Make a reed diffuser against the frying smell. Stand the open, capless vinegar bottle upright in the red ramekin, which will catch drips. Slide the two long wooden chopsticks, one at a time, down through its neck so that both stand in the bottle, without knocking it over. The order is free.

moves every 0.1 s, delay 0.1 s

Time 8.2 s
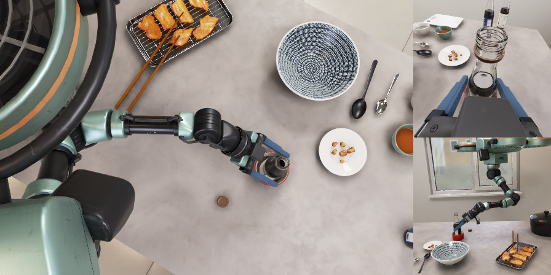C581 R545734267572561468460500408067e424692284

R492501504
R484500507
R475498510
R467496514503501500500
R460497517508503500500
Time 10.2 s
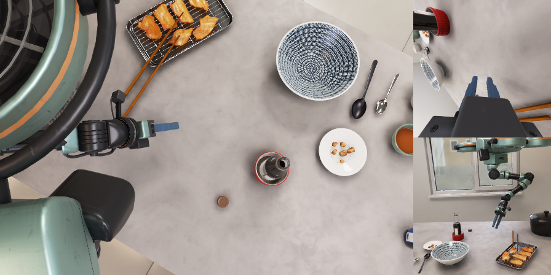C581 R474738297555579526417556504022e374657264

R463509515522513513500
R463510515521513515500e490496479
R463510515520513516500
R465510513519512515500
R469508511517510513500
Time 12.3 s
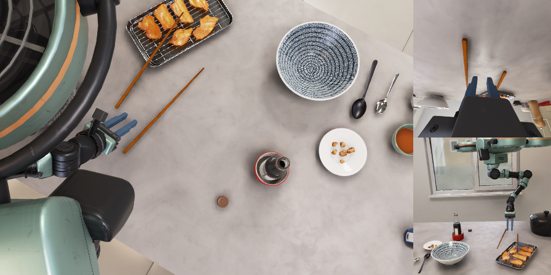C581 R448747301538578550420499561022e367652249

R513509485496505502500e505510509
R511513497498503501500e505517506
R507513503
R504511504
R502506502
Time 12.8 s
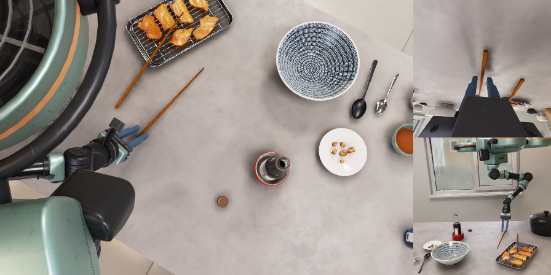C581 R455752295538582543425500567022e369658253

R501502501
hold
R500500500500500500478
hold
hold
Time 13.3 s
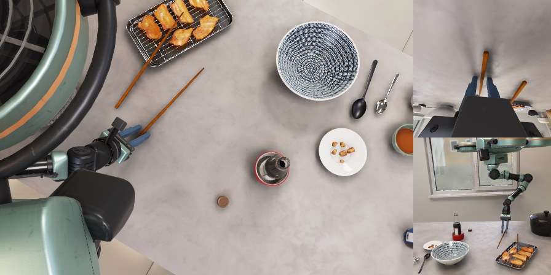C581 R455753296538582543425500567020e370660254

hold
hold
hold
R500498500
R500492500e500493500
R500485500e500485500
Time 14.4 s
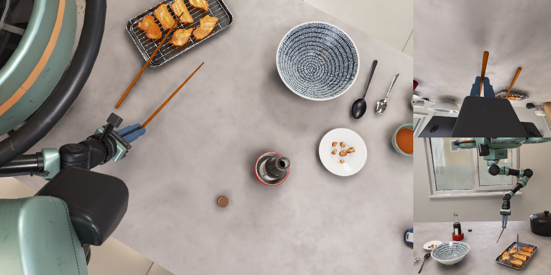C581 R455742295538582543425500567007e369649254

R500482500e500482500
R500483500e500483500
R500484500e500484500
R500485500e500485500
R500485500e500485499
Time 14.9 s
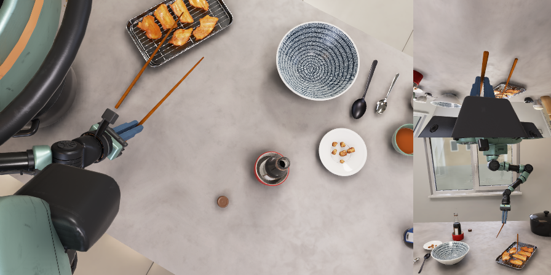C581 R455732295538582543425500567007e369639254

R500488500e501488499
Re501494499
hold
hold
hold
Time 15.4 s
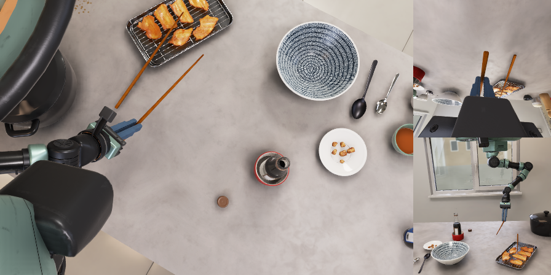C581 R455729295538582543425500567007e370635254

hold
R504494503498498499500
R509488505496495496500
R515481508493491493500
R521474511490487490500e505492514
R527466514487484488500e506490517
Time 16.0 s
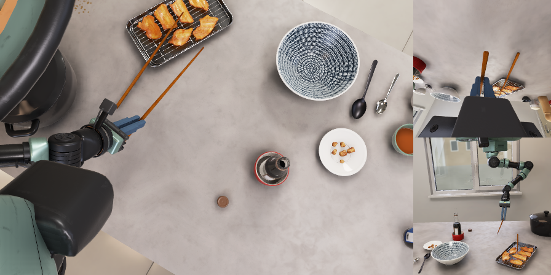C581 R459724298540582541421509560007e370632257

R531462516486482486500e508492518
R532460517485482485500e509492518
R532460516485482485500
R532459511485482486500
R532458505485482487500
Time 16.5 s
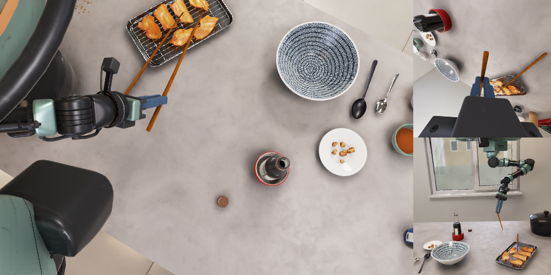C581 R475703306549581533413542526007e375628267

R532456497485484489500
R530457490485486490500
R530457487485486491500
R530457487485486491500
R530457487485486491500
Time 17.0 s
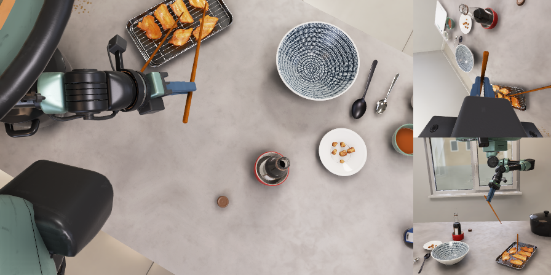C581 R492679304556579526422561485007e382626277

R531457487484486490500
R531457487484486490500
R530457487485486491500
R531459485484485491500e528486521
R531463481481485491500e530486519
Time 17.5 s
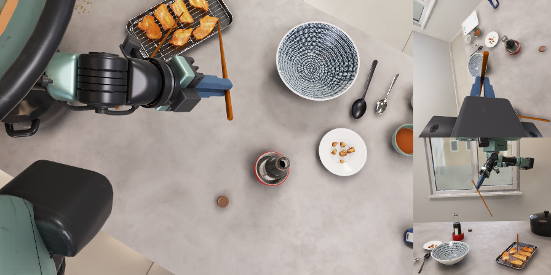C581 R509655297563575519442562448007e395623290

R529470477479484491500e529490517
R527478474478484491500e527495514
R526483472477484491500
R526485471476484492500
R526487472476484492500
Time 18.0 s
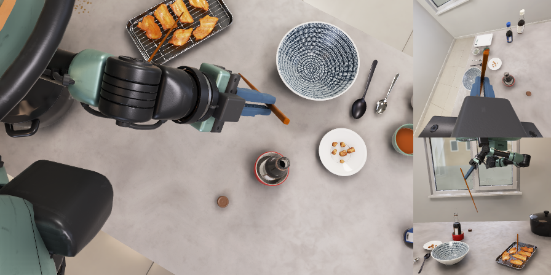C581 R525640284571570511472542414007e411618298

R526488474477485492500
R528492477481487494500e531500508
R528497483484490495500e529499506
R523501489489493496500
R516502494493496498500
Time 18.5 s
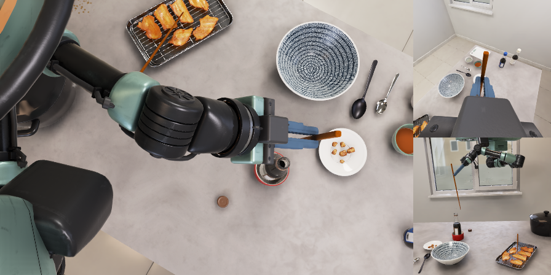C581 R540635271577564504499507400007e428618303

R508501497
hold
hold
R499500500500500500500
R500501500
R501505498501500499500
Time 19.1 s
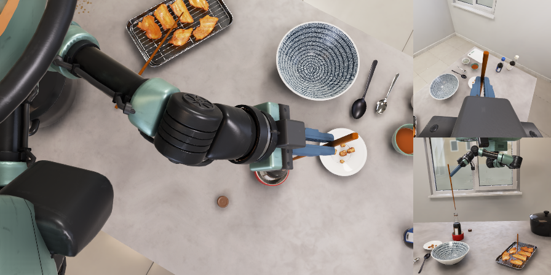C581 R544636269578562502503500400007e432619303

R501509494
R500513492502500499500
R500516493502500499500
R500518496
R500519499
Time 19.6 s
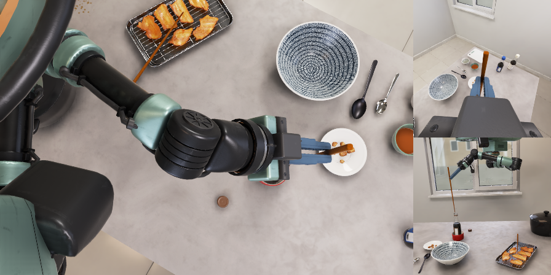C581 R544641266579561504503503400007e433623303

R499526500
R499533501e494519496
R499539501e491522495
R499542501
R499544501
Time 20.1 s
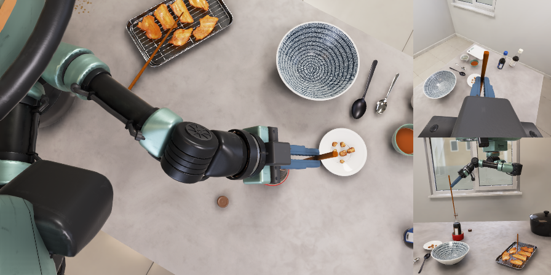C581 R544657266579561504503503400007e430633302

R498543501
R498543501e491524490
R499542501e492521490
R499536500
R499528500
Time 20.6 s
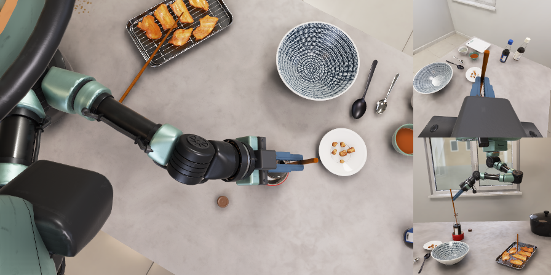C581 R544681267579561504503503400007e425648296

R499520500
R499513500
R500506500
hold
R500503500500500501500
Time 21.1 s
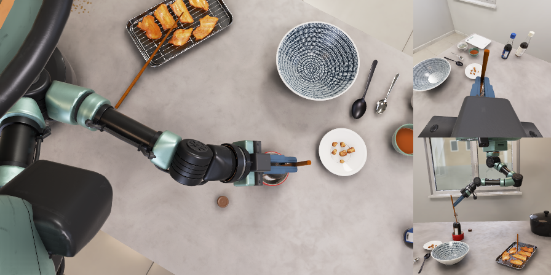C581 R543690267580560504503503400007e423653293

hold
R501500500500500500500
hold
hold
hold
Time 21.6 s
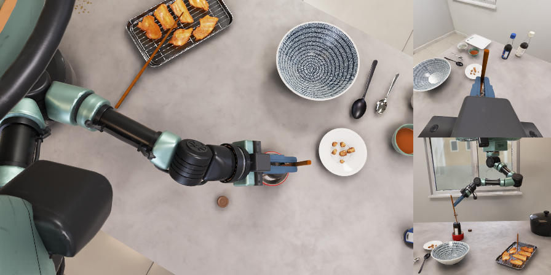C581 R543690267580560504503503400007e423653293

hold
R500500500500500500515
hold
hold
R500500500
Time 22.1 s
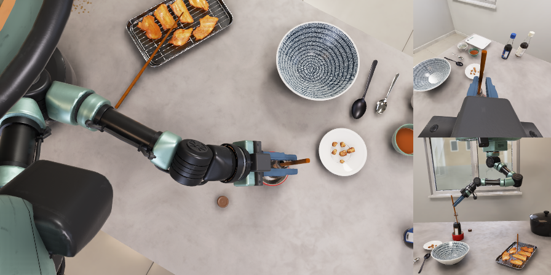C581 R543690267580560504503504400022e423653293

R498500500
R492500500500500501500
R484500500
R474500502500499501500
R466502507499497501500
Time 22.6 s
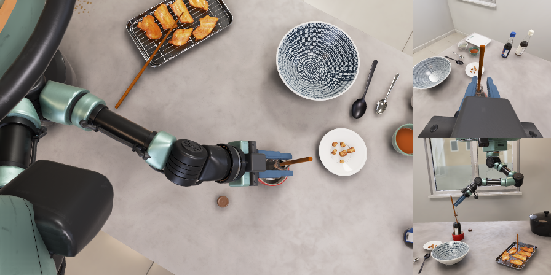C581 R540690267579561504503504400022e419652293

R463511518499493501500
R464521527499491502500
R465525532499489502500
R465525533499488502500
R463524530499488502500
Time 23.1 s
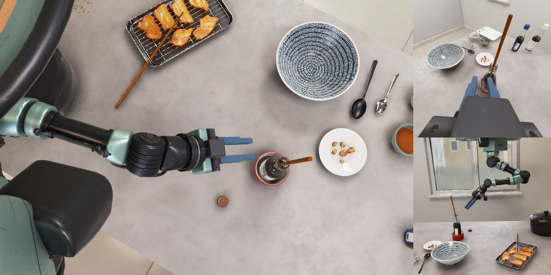C581 R521698277577563514516502401022e398650283

R459522528499487502500
R456519525499487502500
R454518523499487502500
R455519522499487501500
R456521523500487500500
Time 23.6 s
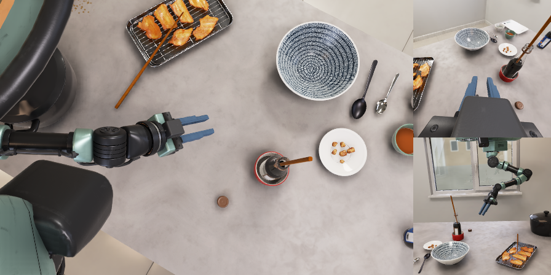C581 R498709292569565531539501408022e381648266

R458523524500488500500
R460525525500488500500
R461527526500488500500
R462527526500488500500
R462528526500488500500
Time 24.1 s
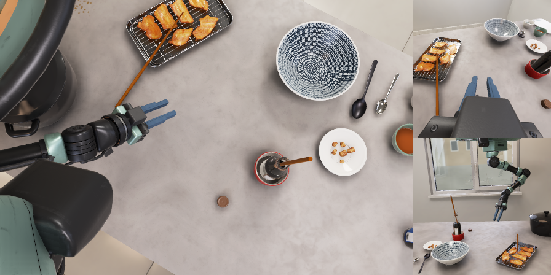C581 R475722306561565546560501420022e373649249

R462528526500488499500
R462529526501488499500
R464528525501489499500
R468525521501490499500
R473520517501492500500
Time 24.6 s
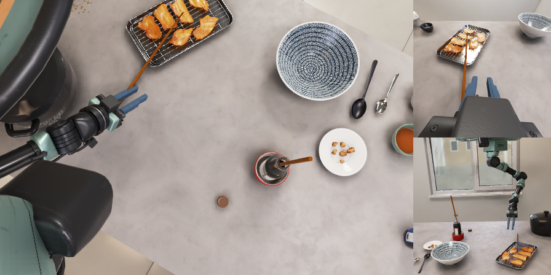C581 R454738320550564558576500435022e375657239

R481514512501494500500
R489509508500496500500
R495504504
R499501501
hold
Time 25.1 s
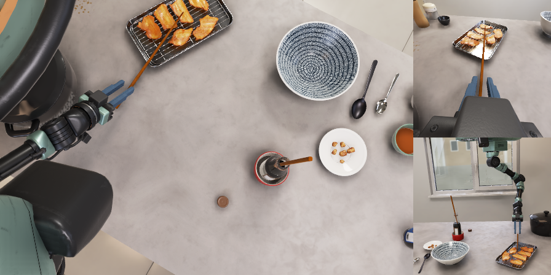C581 R445745326545563563582500442022e378661237

hold
R501503501
R502507503
R504511505
R504513506
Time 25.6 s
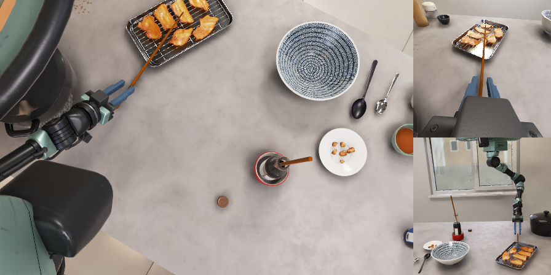C581 R445746326545563563582500442022e378662238

R504512505
R503509504
R501505502
hold
hold
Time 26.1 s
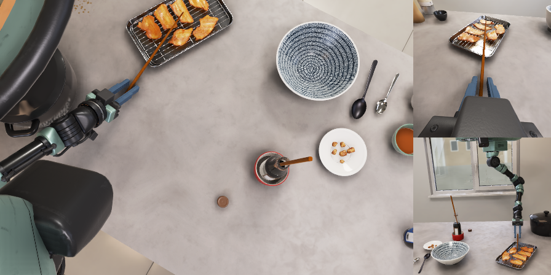C581 R447752328545563563582500442022e382666240

R500500500500500500478
hold
hold
hold
hold
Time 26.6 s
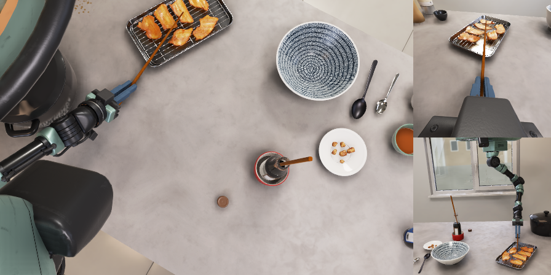C581 R447752328545563563582500442007e382666240

hold
R500493500
R501484500
R502474498498499499500
R506465496495498497500
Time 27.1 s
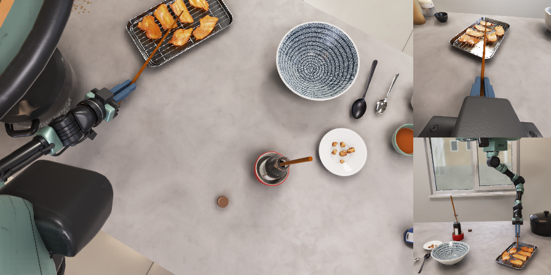C581 R447749328545563563582500442007e380664240

R514459492490497494500
R520456488486496492500
R523454485485495491500
R523453485484495491500
R523453485484495491500e493456525
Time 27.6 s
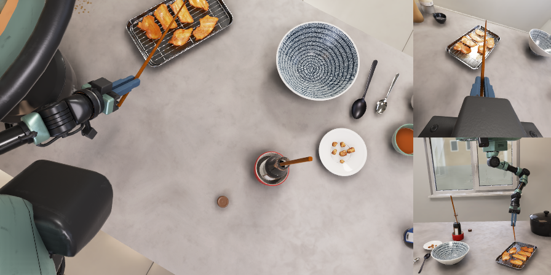C581 R455726323548570553584480450007e372647248

R524453485484495490500
R524453485484495490500
R524454485483495491500
R525455484482494493500
R527456483482493494500
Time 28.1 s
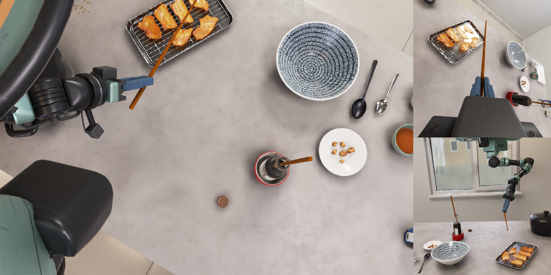C581 R467700315556575536583453470007e370623260

R528458482481493495500
R529459481479493495500e513469518
R529458480479493496500
R530458479479493496500
R530458479479492496500
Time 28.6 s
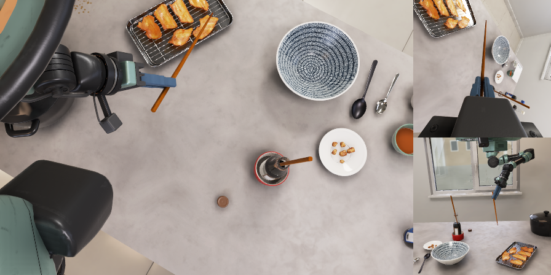C581 R483676305559579515580440501007e377605270

R530458480479492496500
R531459479478492497500e518489518
R533461479477492498500e522488520
R536465477476492500500e528486522
R538469474475492502500
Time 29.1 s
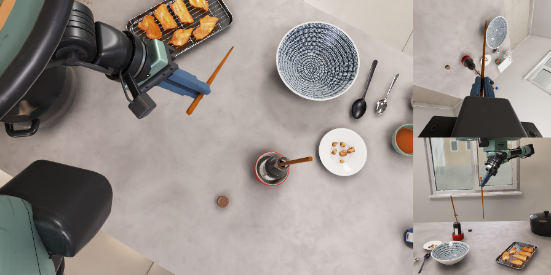C581 R500654293563578492574444537007e387598280

R539472473474492503500
R540473473474491504500e538501525
R540476474475491505500e539505524
R538480474477492504500e538510521
R534488478481493504500e533510516
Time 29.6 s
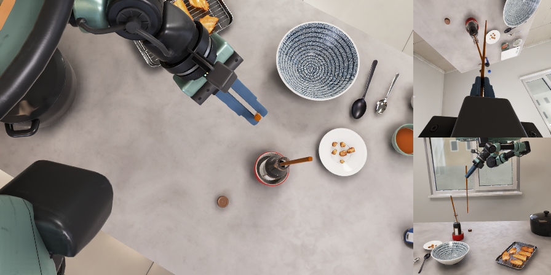C581 R521638279561571465568476569007e408595293

R529495481485495504500e529505511
R522500486490496503500
R515502491494497502500
R507502496497498501500
hold
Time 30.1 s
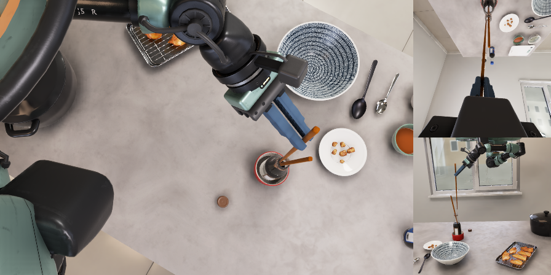C581 R536635269560565453562499578007e422598299

hold
hold
R502505501
R504510502
R504514502
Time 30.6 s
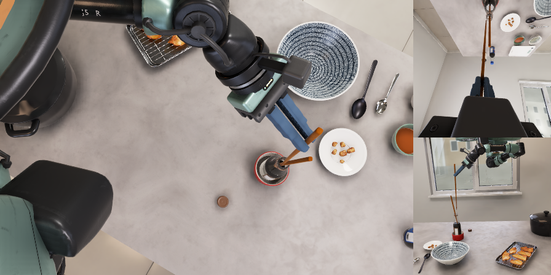C581 R536636269560565453562500579007e423598299

R503516502
R502518500
R501522499
R501528499
R501535499e503513503
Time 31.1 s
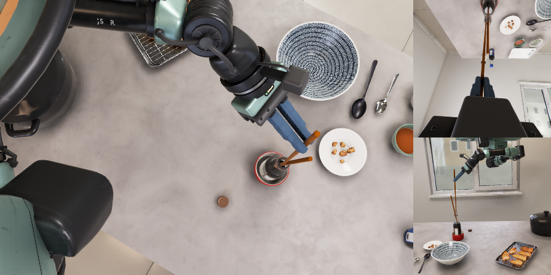C581 R538646270560565453562500579007e424603301

R502539498e504515503
R502541498e505518503
R502542498e506520503
R502541499500500500500e504522503
R501540499e506521502
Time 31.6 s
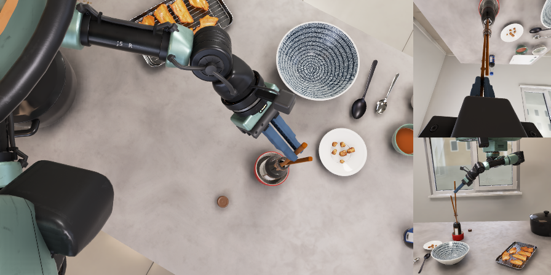C581 R539667269560565453562500579007e427612302

R501540499
R501533499
R501525499
R501518500
R501511500
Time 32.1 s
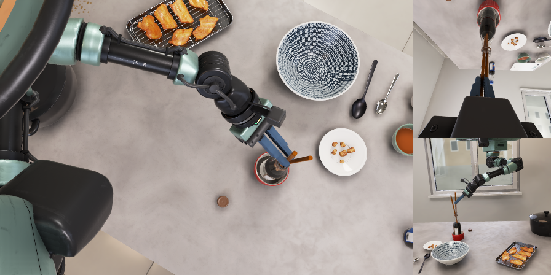C581 R540686268560564453562500579007e429624303

R500506500
hold
hold
R500499500
hold
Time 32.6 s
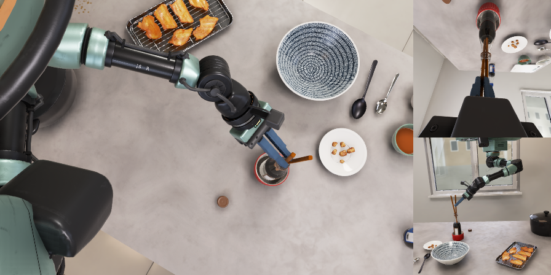C581 R540690268560565453562500579007e430626303

hold
R500500500500500500515
hold
hold
hold
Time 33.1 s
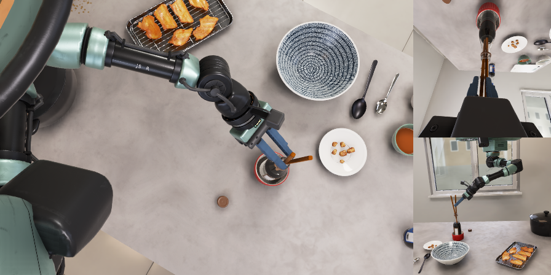C581 R540689268560565453562500579022e430625303

R498499502500500500540
R495498504500500500540
R489496508500500500540
R483495513500500500530
R478493518e477498496
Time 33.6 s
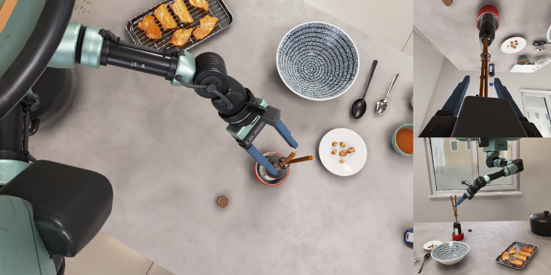C581 R537689270560565453562500579062e427625302

R473491521e473498494
R473491521e474499493
R476493519e478500493
R481494515e483501494
R487496510e489500496
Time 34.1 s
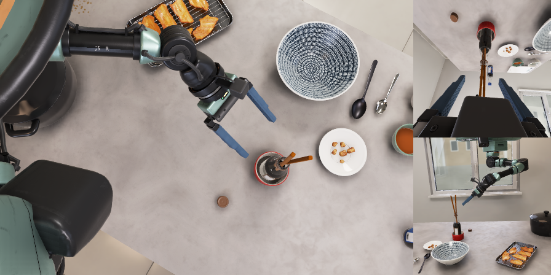C581 R524684281560565453562500579080e414625299

R493498505e495500498
Re500498500
R500500501
hold
hold
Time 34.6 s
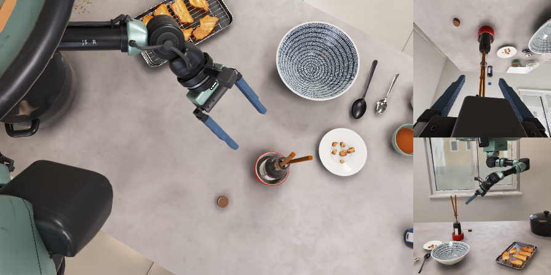C581 R520683284560565453562500579080e410624298

hold
hold
hold
hold
hold
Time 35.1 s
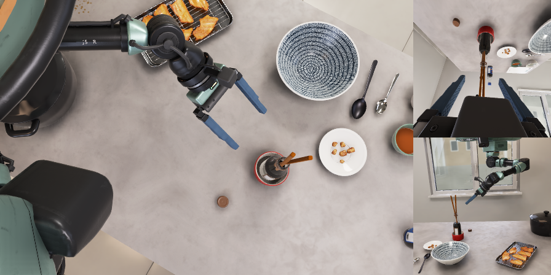C581 R520683284560565453562500579080e410624298

hold
hold
hold
hold
hold
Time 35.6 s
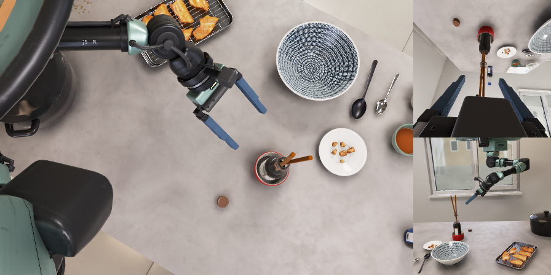C581 R520683284560565453562500579080e410624298

hold
hold
hold
hold
hold
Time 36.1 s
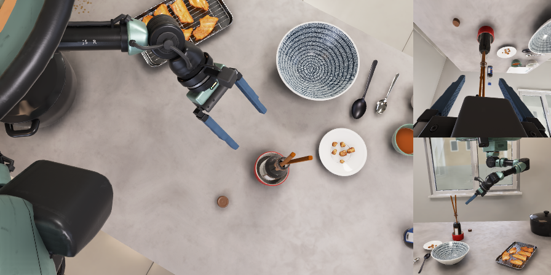C581 R520683284560565453562500579080e410624298

done
